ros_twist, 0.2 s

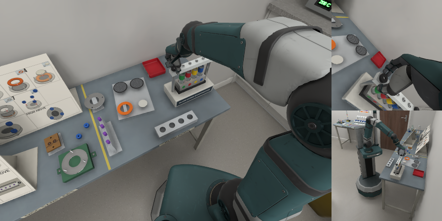R 500 276 1007, 9 -10 -99, 75 66 0, 36, tips 15 21 124, 24 72 125, 6 72 125. Base. Camera 7 191 1462, 51 13 -85, 25 -97 0

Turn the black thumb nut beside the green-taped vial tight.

twist: {linear: {x: 0.001, y: -0.077, z: 0.002}, angular: {x: 0.00, y: 0.01, z: -0.12}}
gripper: {position: 0.036}
thumb: {thumb_x: 0.000, thumb_y: 0.000, thumb_z: 0.000}
index: {index_x: 0.000, index_y: 0.000, index_z: 0.000}
middle: {middle_x: 0.000, middle_y: 0.000, middle_z: 0.000}
cmd_vel: {linear: {x: 0.000, y: 0.000}, angular: {z: 0.00}}
